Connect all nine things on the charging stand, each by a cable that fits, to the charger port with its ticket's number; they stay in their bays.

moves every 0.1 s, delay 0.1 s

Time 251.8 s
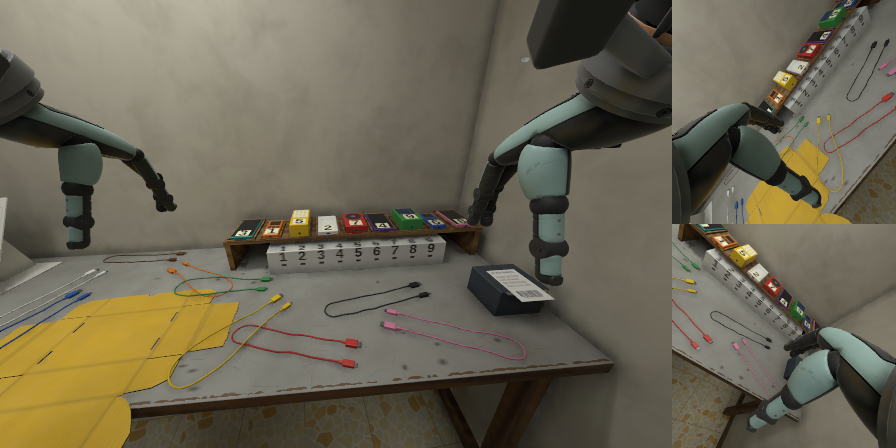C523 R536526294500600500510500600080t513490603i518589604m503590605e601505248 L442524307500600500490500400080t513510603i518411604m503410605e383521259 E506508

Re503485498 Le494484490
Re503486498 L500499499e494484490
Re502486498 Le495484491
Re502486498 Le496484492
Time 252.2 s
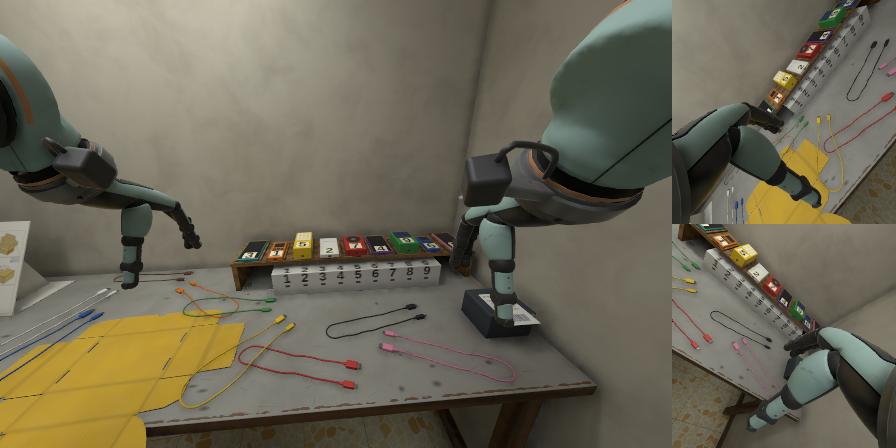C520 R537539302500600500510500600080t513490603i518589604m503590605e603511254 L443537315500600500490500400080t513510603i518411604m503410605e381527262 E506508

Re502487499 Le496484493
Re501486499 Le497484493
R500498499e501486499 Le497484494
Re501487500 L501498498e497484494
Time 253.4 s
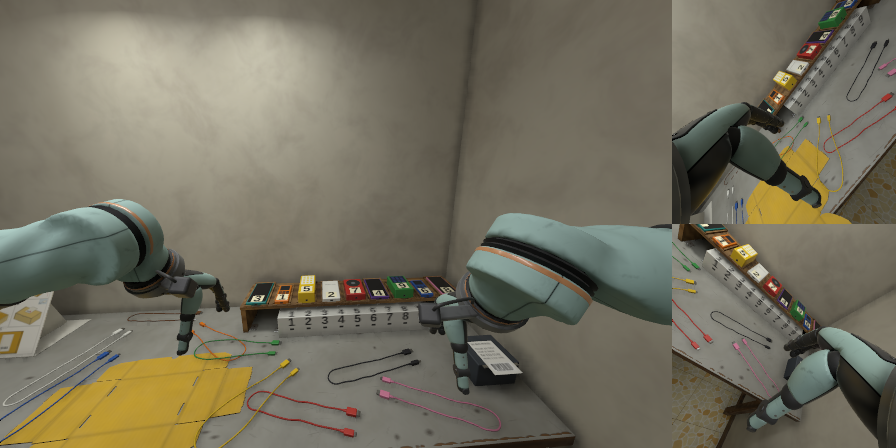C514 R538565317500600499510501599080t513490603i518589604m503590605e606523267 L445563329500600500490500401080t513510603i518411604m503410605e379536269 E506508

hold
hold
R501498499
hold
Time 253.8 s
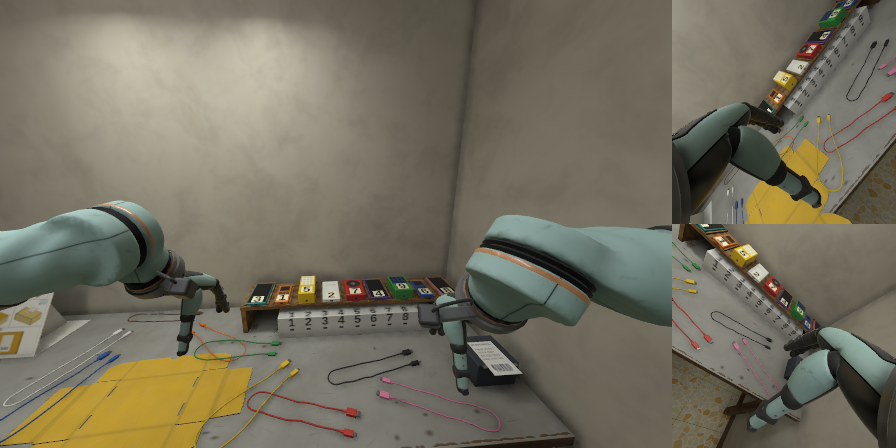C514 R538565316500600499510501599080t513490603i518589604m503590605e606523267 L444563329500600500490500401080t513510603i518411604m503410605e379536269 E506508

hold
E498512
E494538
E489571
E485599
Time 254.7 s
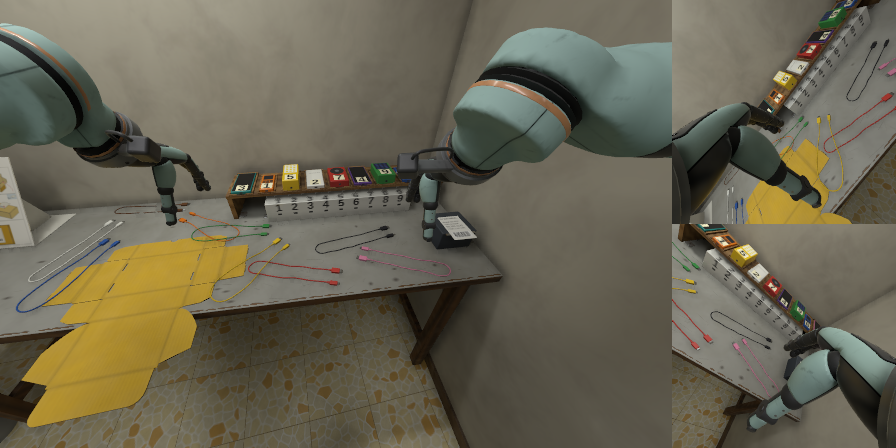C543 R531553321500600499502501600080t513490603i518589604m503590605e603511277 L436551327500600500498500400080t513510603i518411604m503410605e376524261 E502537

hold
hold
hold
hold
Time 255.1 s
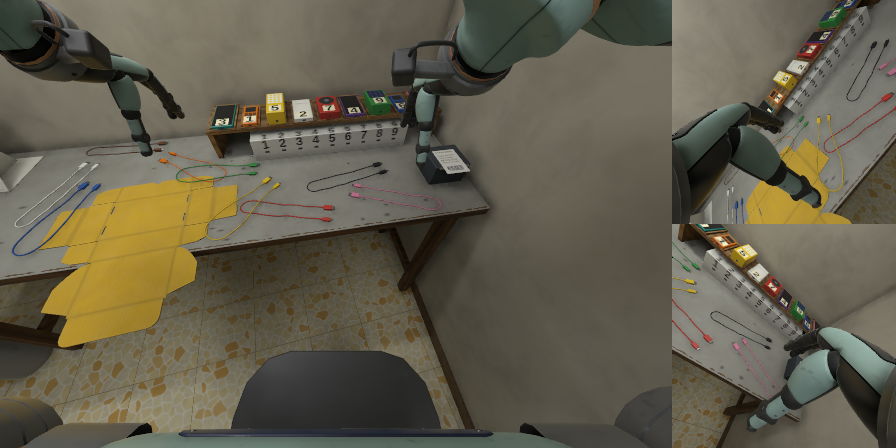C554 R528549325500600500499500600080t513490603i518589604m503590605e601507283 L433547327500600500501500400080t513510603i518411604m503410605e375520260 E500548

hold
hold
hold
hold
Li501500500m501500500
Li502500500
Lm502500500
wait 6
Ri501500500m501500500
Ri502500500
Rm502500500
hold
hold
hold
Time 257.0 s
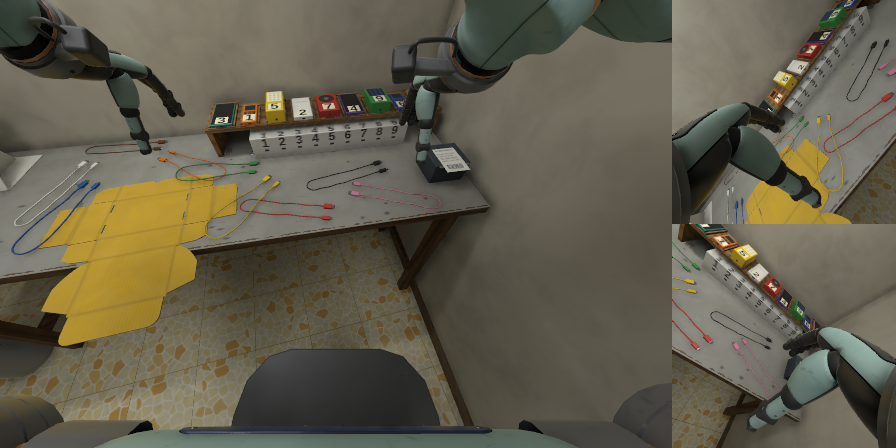C554 R528549325500600500499500600080t513490603i520589604m506590605e601507283 L433547327500600500501500400080t513510603i520411604m506410605e375520260 E500548

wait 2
R499499498500500501500
R497501496498501504500e499500501
R493504492494502507500e501501501
R489506488491503511500e501502501
R484508485488504515500e502504501 L501499499
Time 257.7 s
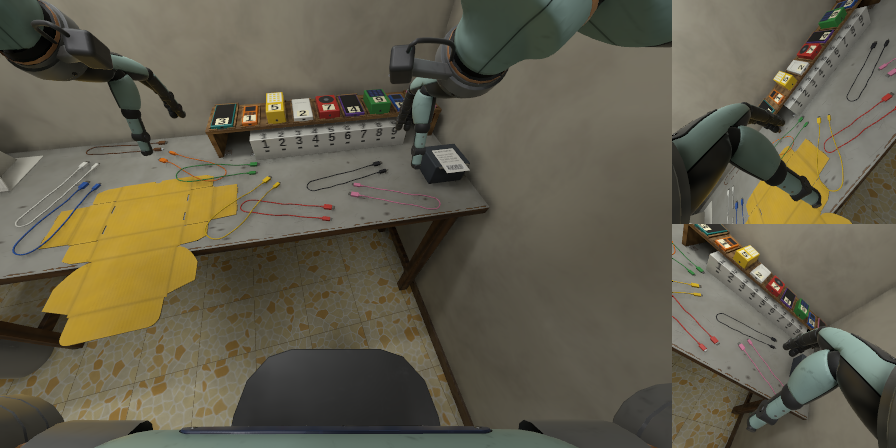C554 R526551323494600495500505600080t513490603i520589604m506590605e601507283 L433547327500600500501500400080t513510603i520411604m506410605e375520260 E500548

R480508482485506519500e502504501
R476506478481509523500e502506502
R473502475476512526500e503507502
R470497473471516529500e504508502
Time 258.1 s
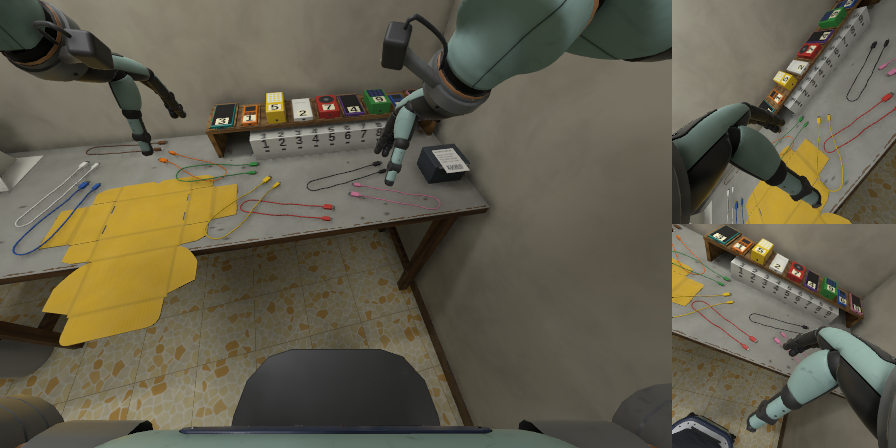C554 R516554315466591475505528596080t513490603i520589604m506590605e602509283 L433547327500600500501500400080t513510603i520411604m506410605e375520260 E500548

R468490474467520531500e504509502
R468482477462523532500e505509501
R469474483456527533500e505509501
R473468492450531533500e507511501
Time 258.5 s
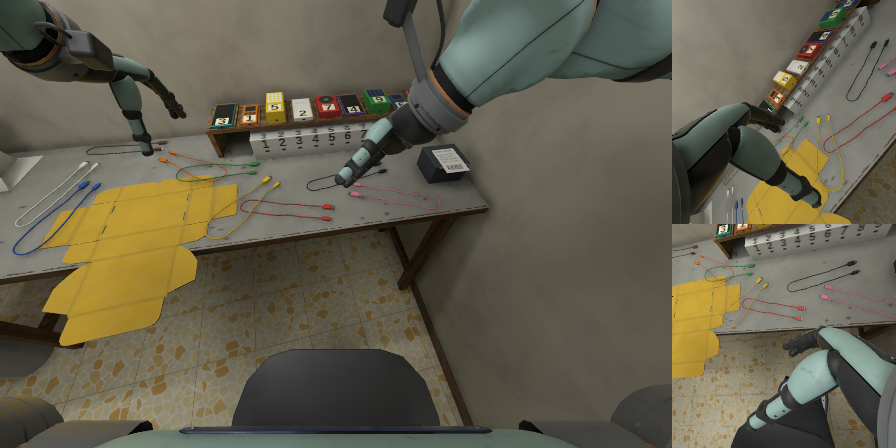C554 R500549303423546456507574567080t513490603i520589604m506590605e604511284 L433547327500600500501500400080t513510603i520411604m506410605e375520260 E500548

R479465503445533532500e505512502
R486465515441535530500e506513502
R494469528437536529500e507512501
R503478538434537528500
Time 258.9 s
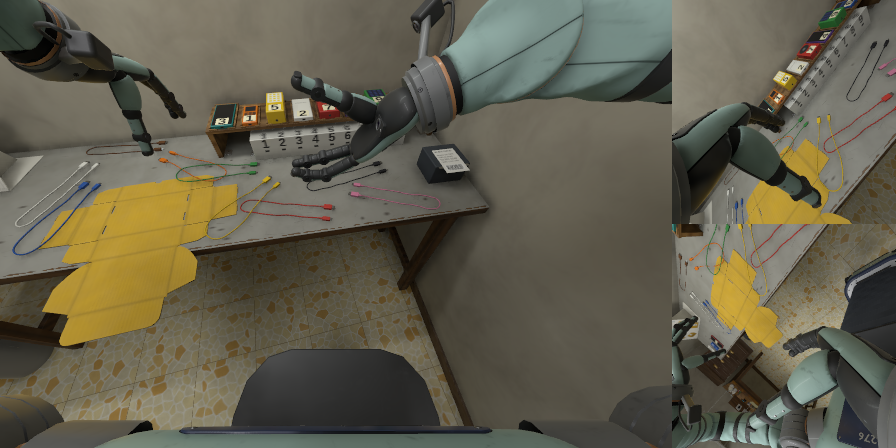C554 R489533306402480495480598492080t513490603i520589604m506590605e606515285 L433547327500600500501500400080t513510603i520411604m506410605e375520260 E500548

R511490545432538527500
R519503547433537526500
R526517545434537524500
R531529539435537523500
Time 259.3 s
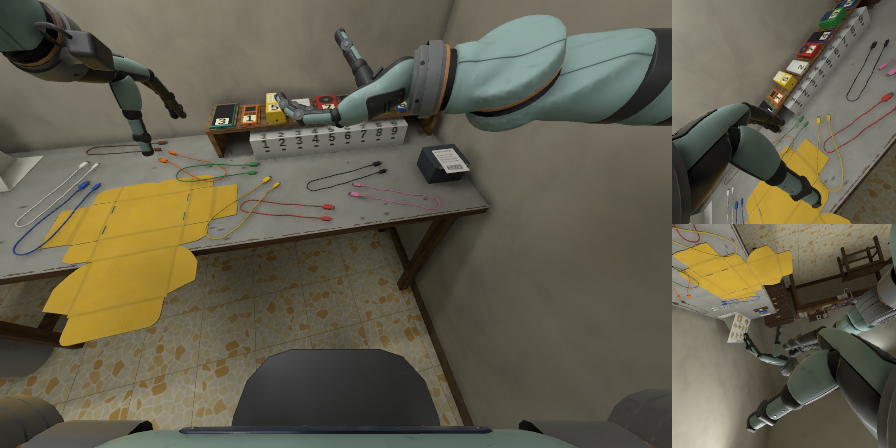C554 R494528328433482572428538442080t513490603i520589604m506590605e608520285 L433547327500600500501500400080t513510603i520411604m506410605e375520260 E500548

R533539531438537522500
R534545521442537519500e504511501
R534548510447536516500
R533547500452535514500
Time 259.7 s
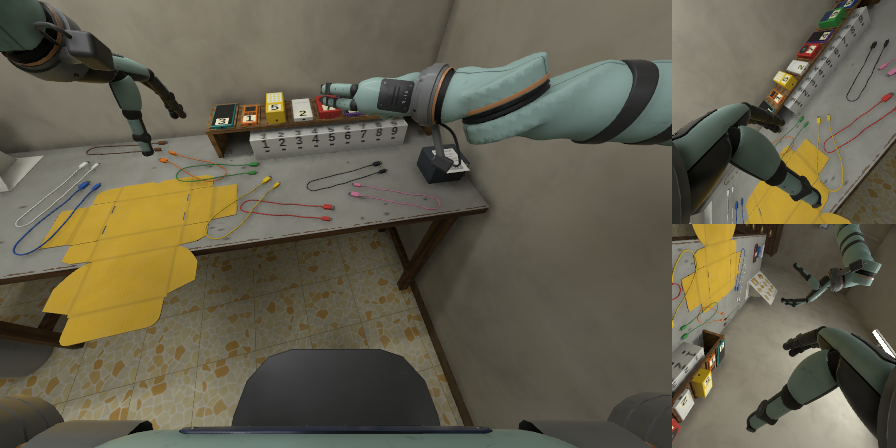C554 R509547343477549584405471490080t513490603i520589604m506590605e610524284 L433547327500600500501500400080t513510603i520411604m506410605e375520260 E500548

R530544492456533511500e504506499
R526539486461529508500e502506500
R523533483467526505500e502505500
R519527482473523503500e500504501
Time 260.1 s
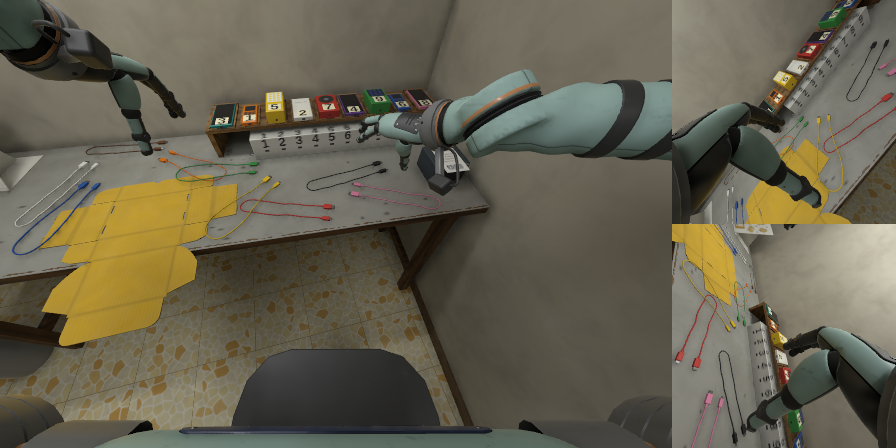C554 R523569339496592540422472556080t513490603i520589604m506590605e612527284 L433547327500600500501500400080t513510603i520411604m506410605e375520260 E500548

R516521483478519502500e501503500
R512515485482515501500e500503501
R508509489488510500500e500502501
R505506493493506499500
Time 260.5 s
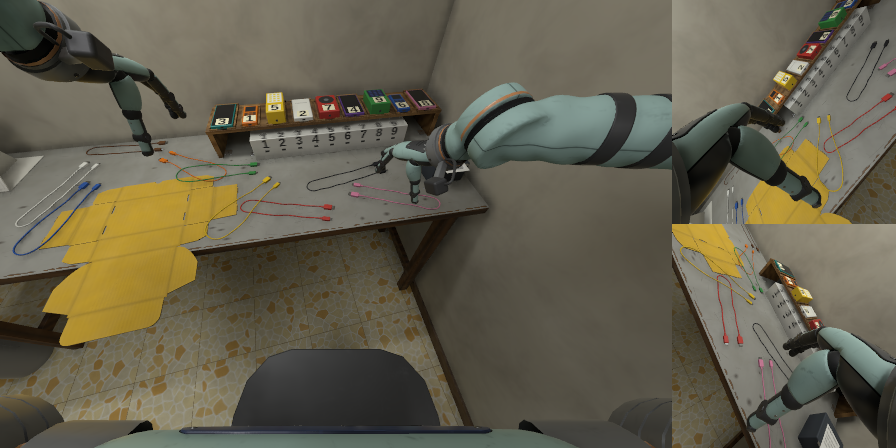C554 R530580331499600506444494583080t513490603i520589604m506590605e613529283 L433548327500600500501500400080t513510603i520411604m506410605e375520260 E500548

hold
hold
R500498499500500500500
hold
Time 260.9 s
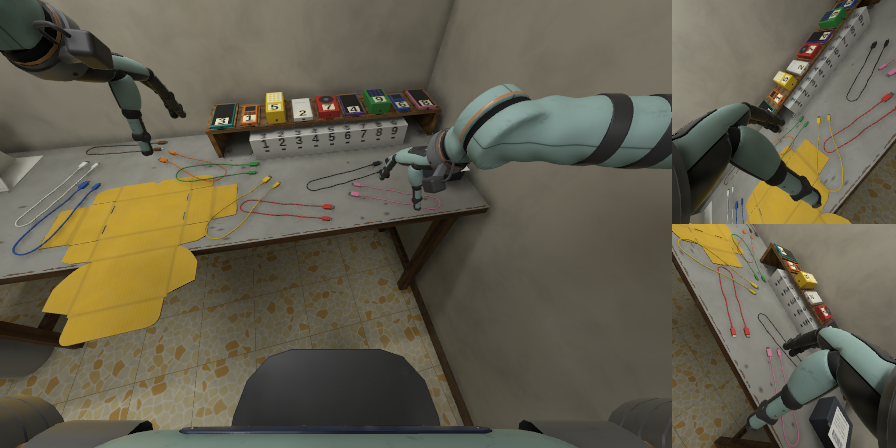C554 R531581329500600500449500586080t513490603i520589604m506590605e613528283 L433547327500600500501500400080t513510603i520411604m506410605e375520260 E500548

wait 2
R501498498
hold
R500497498
hold
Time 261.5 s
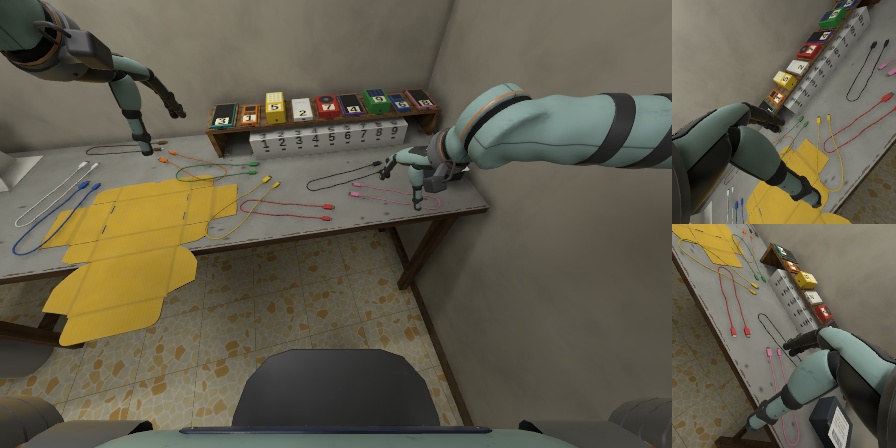C554 R531581329500600500449500586080t513490603i520589604m506590605e613528283 L433547327500600500501500400080t513510603i520411604m506410605e375520260 E500548

hold
hold
B501501500
B507504501
B516509502
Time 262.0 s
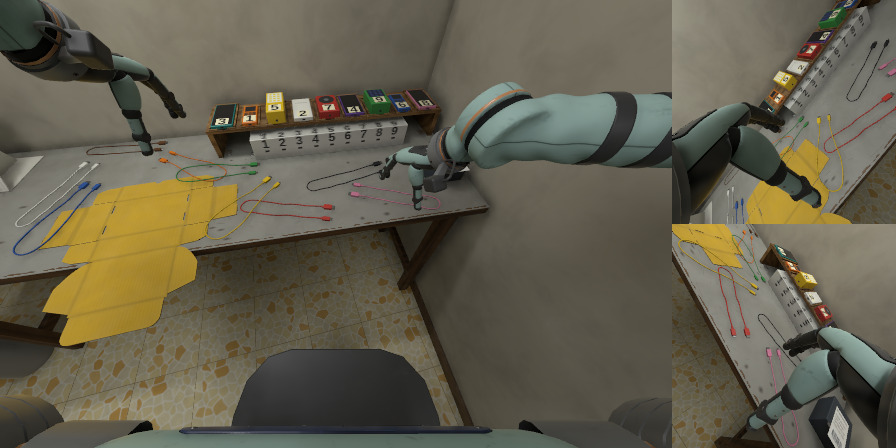C554 R531580329500600500449500586080t513490603i520589604m506590605e612528285 L433547327500600500501500400080t513510603i520411604m506410605e375521261 E500548

B525514503
B534518503
B541523504
B547527505
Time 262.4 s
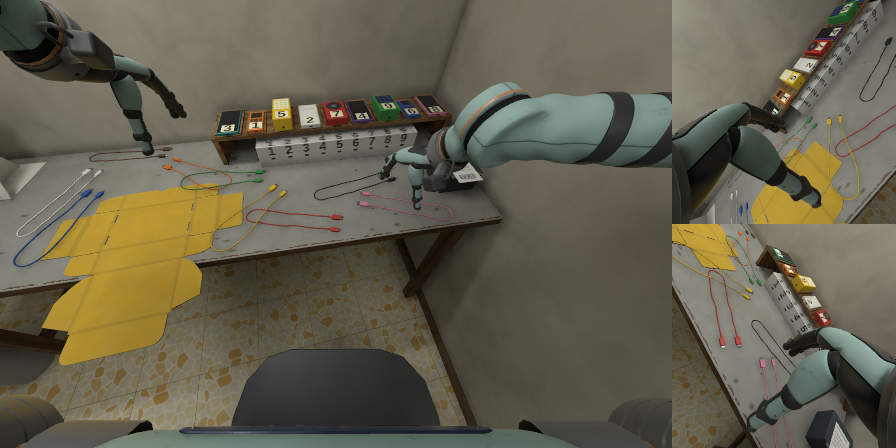C554 R531581330500600500449500586080t513490603i520589604m506590605e612528284 L433547328500600500501500400080t513510603i520411604m506410605e375521261 E500548

B552529506
B555530506
B556531506
B556532506
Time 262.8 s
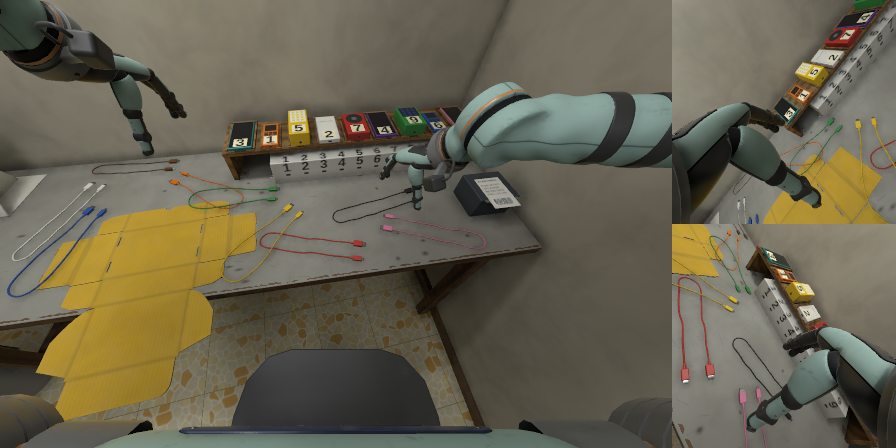C554 R531581329500600500449500586080t513490603i520589604m506590605e615528280 L433547327500600500501500400080t513510603i520411604m506410605e377520257 E500548

B555531506
B552529506
B547527505
B542524504
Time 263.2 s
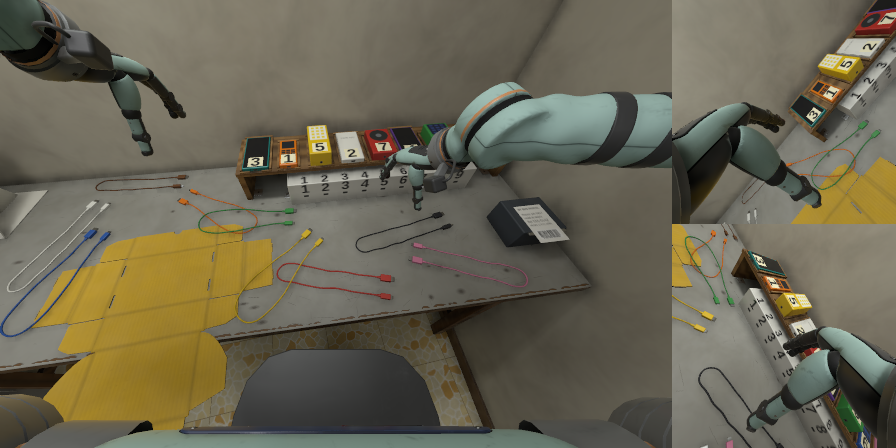C554 R531581328500600500449500586080t513490603i520589604m506590605e613528282 L433548327500600500501500400080t513510603i520411604m506410605e376520259 E500548

B534519504
B526514503
B517509502
B507504501
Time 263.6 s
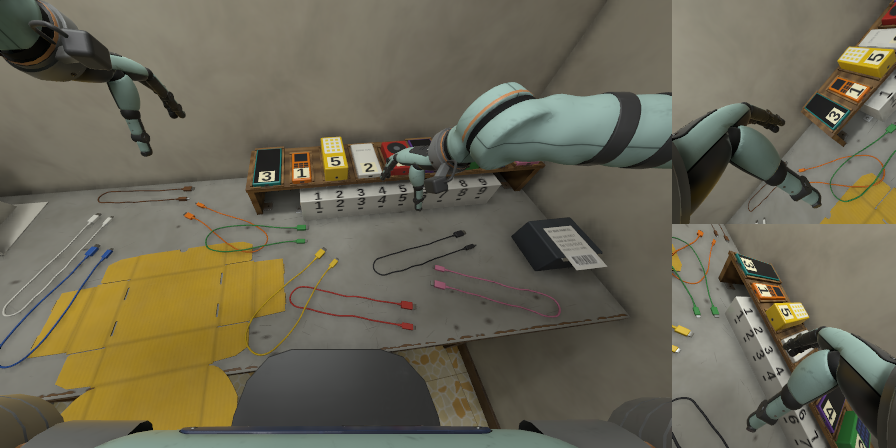C554 R531581328501600500449500586080t513490603i520589604m506590605e614528281 L434548326501600500501500400080t513510603i520411604m506410605e376520258 E500548

hold
hold
R501499499
hold
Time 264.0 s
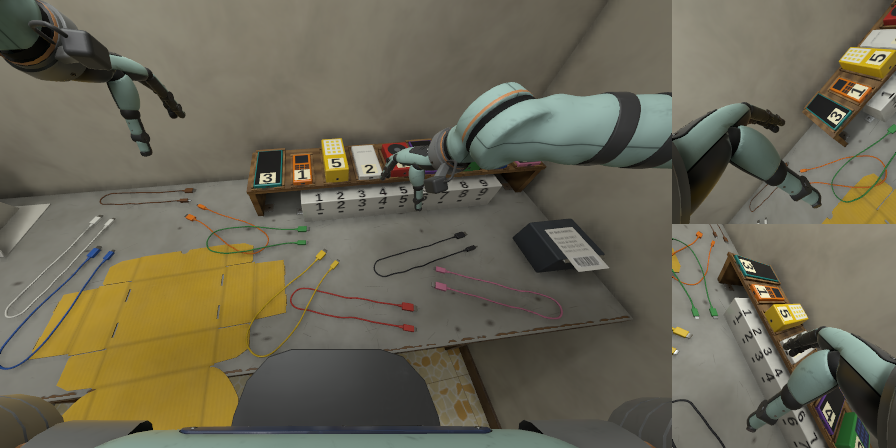C554 R531580329500600500449500586080t513490603i520589604m506590605e613528284 L433547327500600500501500400080t513510603i520411604m506410605e375520260 E500548

hold
hold
hold
hold
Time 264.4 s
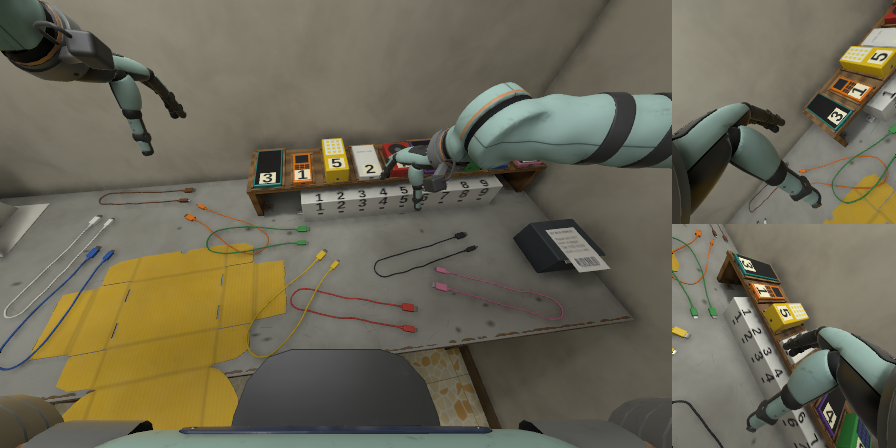C554 R531581329500600500449500586080t513490603i520589604m506590605e613528283 L433548327500600500501500400080t513510603i520411604m506410605e375520259 E500548

R503499498500499500500t500504501i500493501m500496500 L505503497500505500500t500496501i500507501m500504500
R505500499500498500500t500510501i500487501m500490500 L509508498501510500500t500491501i500513501m500510500
R506501499500498500500t500511501i500486501m500488500 L512512499501513500500t500489501i500514501m500512500
R506501499500498500500t500513500i500489500m500488500 L515515498500516500500t500487500i500511500m500512500
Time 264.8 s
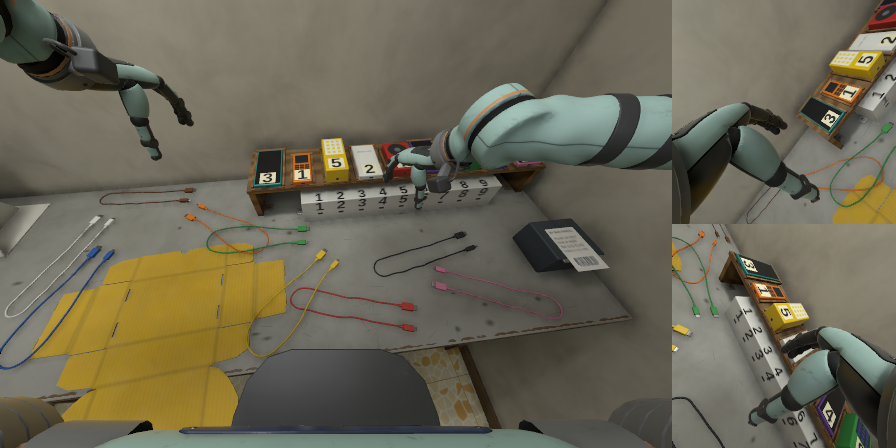C554 R532581329500600500447500585072t513496605i520579606m505583605e614529283 L436550327500600500491500400073t513504605i520421606m506417605e375521260 E500548

R505501499500498500500t500511500i500489500m500488500 L516516498500518500500t500489500i500511500m500512500
R505500499500498500500t500512500i500489500m500488500 L516516497500518500500t500489500i500511500m500512500
R506500498500498500500t500513500i500489500m500488500 L516516497500518500500t500487500i500510500m500512500
R506500498500498500500t500511500i500495500m500489500 L516515497500518500500i500505500m500505500
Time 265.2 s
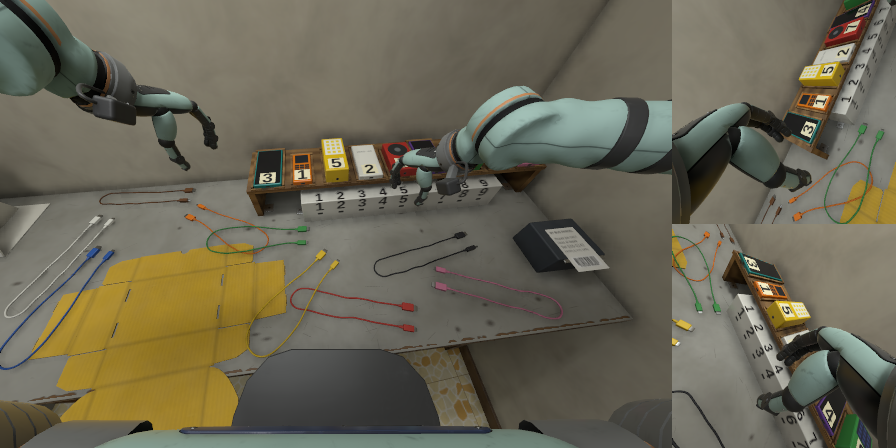C554 R535582329500600500445500583044t513510605i520565606m505568605e615529280 L443558326500600500464500407045t513491605i520435606m506432605e374525262 E500548

R505500499500498500500t500505500i500495500m500495500 L516515497500518500500t500497500i500503500m500505500
R506500499500498500500t500503500m500496500 L515516498500518499500t500497500m500503500
R506501498500498500500 L515516498500518499500t500494499i500505499m500504499
R505501498500498500500t501513497i500493498m500492498 L516516498500517500500t500499500i500501500m500502500
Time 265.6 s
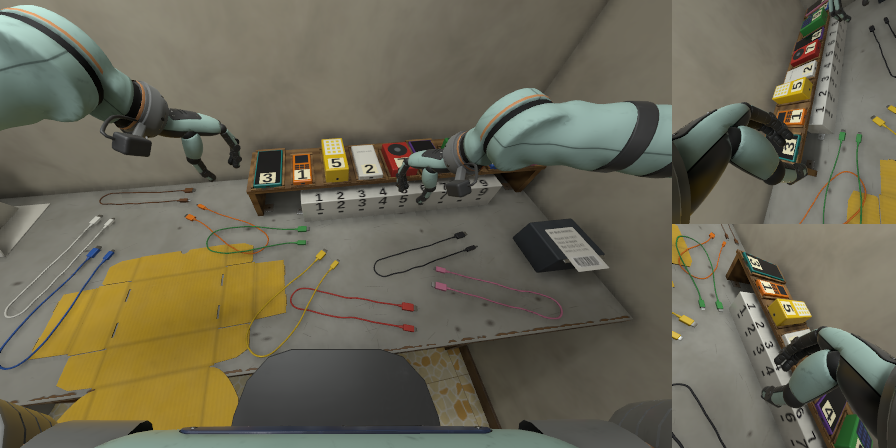C554 R538583329500600500442500581029t513518605i520559606m505560605e618530278 L451567326500600500437500422030t513482605i520440605m505439605e375531267 E500548

R505500499500498500500t500502500i500498500m500499500 L516516498500517500500t500499500
R506500499500498500500i500501500 L516516497500518500500t500501500
R506500498500498500500 L516516497500518500500
R505500498500498500500 L515515498500518499500
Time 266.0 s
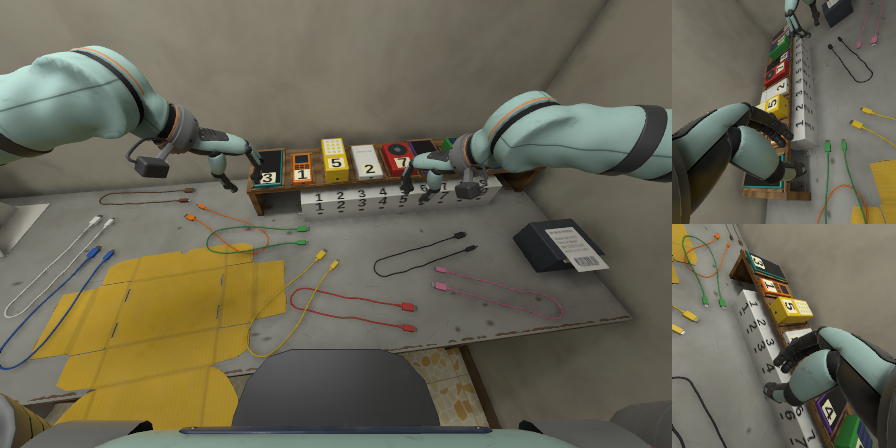C554 R540584329500600500439500580023t513521604i520557605m505558605e619530276 L457574325500600500420500440029t513481604i520440606m505440605e377535271 E500548

R505500499500498500500 L515516497500518499500
R505500499500498500500 L515516497500517500500
R505500499500498500500 L516515498500517500500
R506500498500498500500 L516516498500518500500
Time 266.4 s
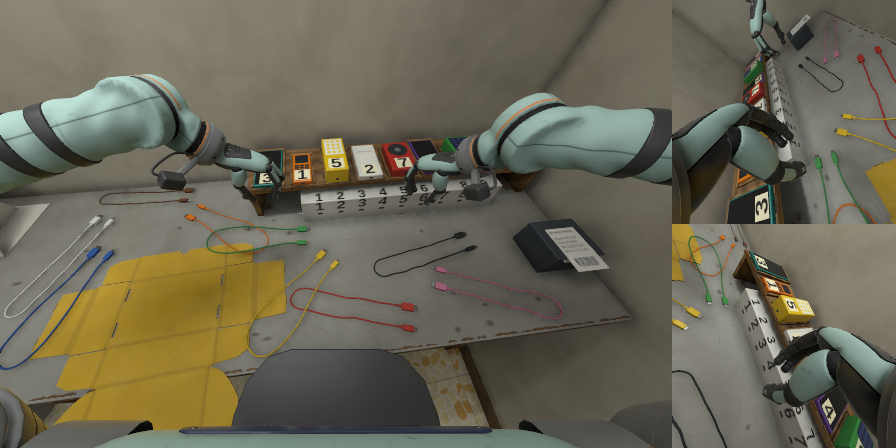C554 R542584329500600500437500578025t513520605i520559605m505558605e620531274 L464581325500600500407500464029t513482604i520440606m505440605e380543278 E500548

R506501498500498500500 L515516497501518500500
R505501499 L515516497501518500500
R505500499500498500500 L516516498500517500500
R505500498500498500500 L516516498500517500500
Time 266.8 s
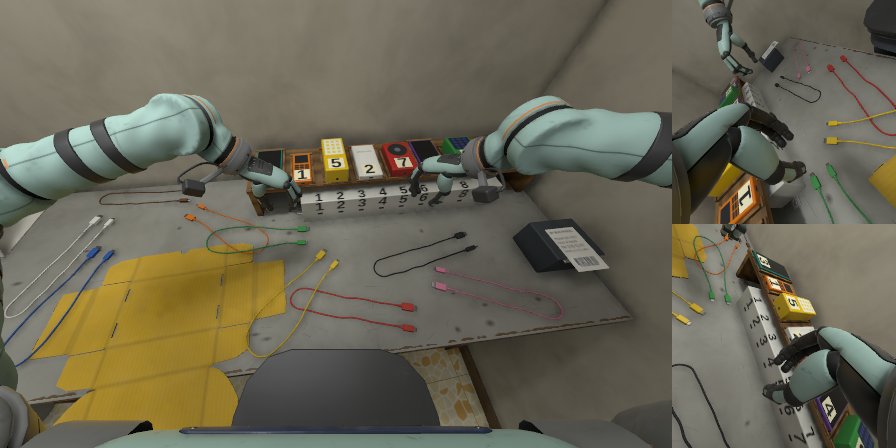C554 R544585328500600500435500576025t513520605i520559605m505558605e621531272 L471589324500600500400500491029t513482604i520440606m505440605e386550285 E500548

R505500498500498500500 L515516497500518500500
R505500499500498500500 L515516497500518500500
R505500499501498500500 L515516498501517500500
R505500499500498500500 L515517498501517500500
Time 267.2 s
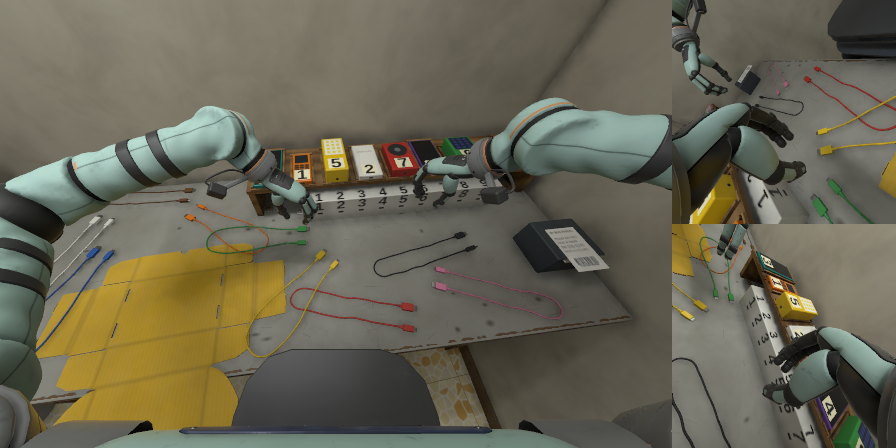C554 R547586328500600500432500574025t513520605i520559605m505558605e623531270 L478597324500600500402500519029t513482604i520440606m505440605e393558291 E500548

R505500498500498500500 L515519497500518500500
R505501498500498500500 L516520497500518500500
R505501498500498500500 L516521498500517500500
R505500499500498500500 L514522498501517500500
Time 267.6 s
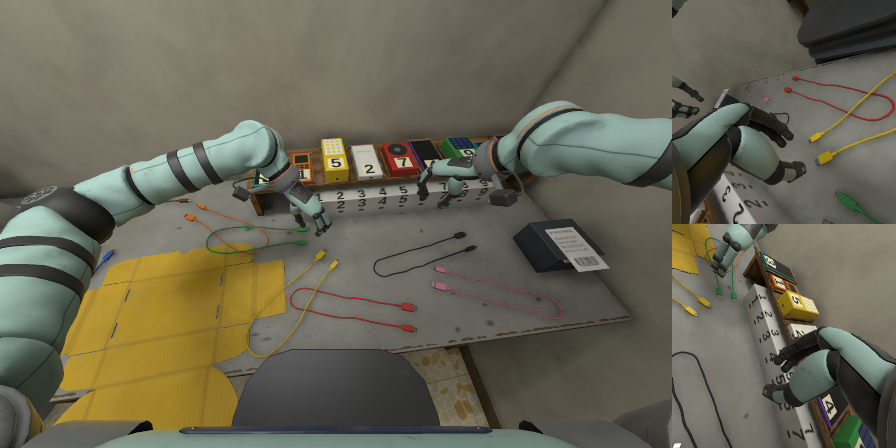C554 R549587328500600500430500571025t513520605i520559605m505558605e624531268 L486608323500600499413501548029t513482604i520440606m505440605e406566298 E500548

R505500499500498500500 L512519498501514500500
R504500498500498500500 L509514498501511500500
R502499498 L504506498
L501500498500501500500
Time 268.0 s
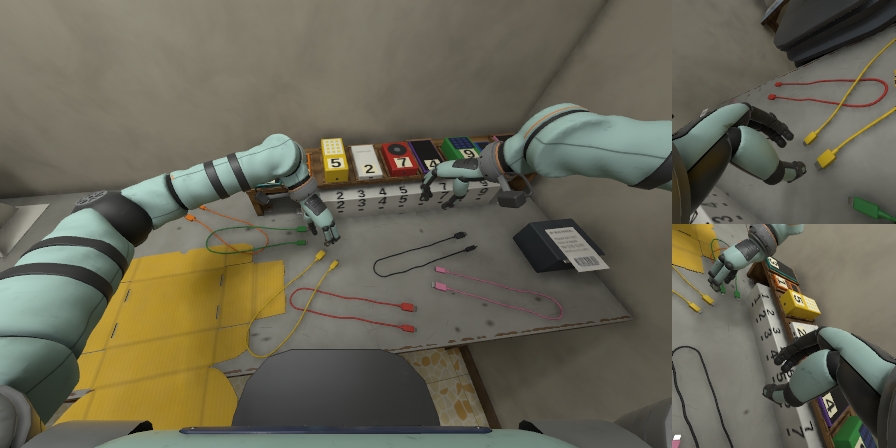C554 R551587328500600500428500569025t513520605i520559605m505558605e624532266 L490615323500600500422500562029t513482604i520440606m505440605e413570300 E500548

hold
hold
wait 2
L499498499
R498498499 L498497499
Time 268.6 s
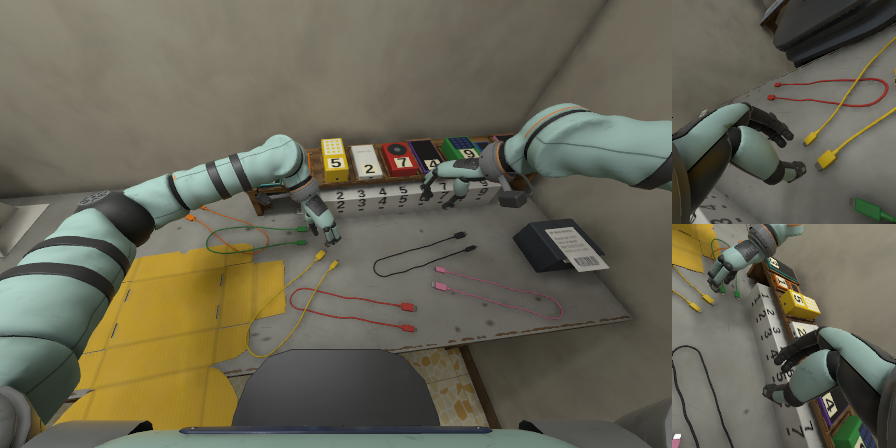C554 R551587328500600500428500569025t513520605i520559605m505558605e625532266 L490615323500600500422500562029t513482604i520440606m505440605e413570300 E500548

hold
hold
hold
L498507497
L496515495500499500500
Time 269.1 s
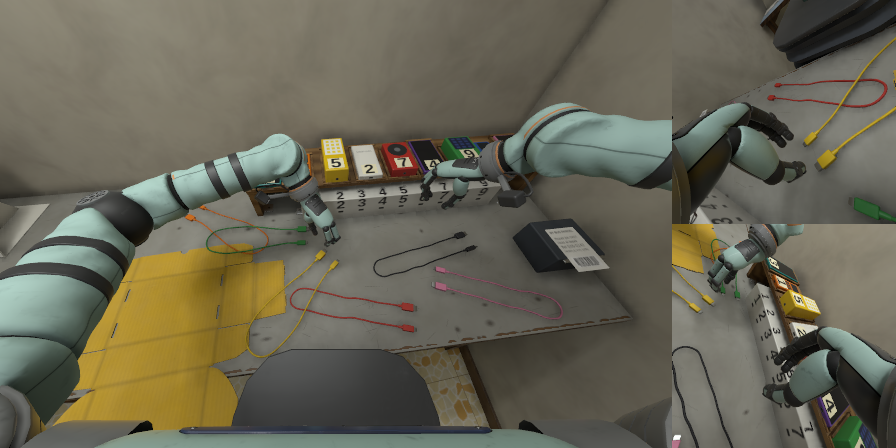C554 R551587328500600500428500569025t513520605i520559605m505558605e625532266 L490614323500600500422500562029t513482604i520440606m505440605e413570300 E500548

R499499499 L495521493500498500500
L495524493
L496522494501499500500
L497518496
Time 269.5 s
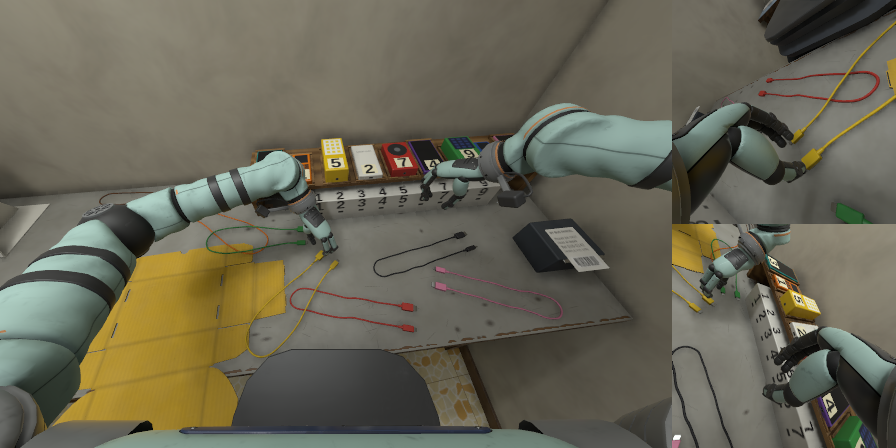C554 R551587328500600500428500569025t513520605i520559605m505558605e625532266 L488624321500600499421500561029t513482604i520440606m505440605e412575297 E500548

L498514497500499500500
L499511498
L499508499
L499506499
